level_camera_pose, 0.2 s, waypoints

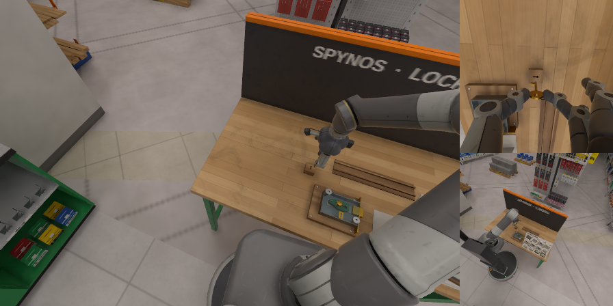R 367 753 460, 3 100 6, 40 -7 92, 23, tips 0 -24 176, 30 94 176, 0 22 178, -30 99 175. Base. Head 17 58. Camera 1735, 0 84 54, 100 0 0
R592688365503600506540493592023t500500500i500500500m500500500r500500500 B500500500 E500500

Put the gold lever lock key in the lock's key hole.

R594683358503600506540493592008t500509497m500486496r500498501
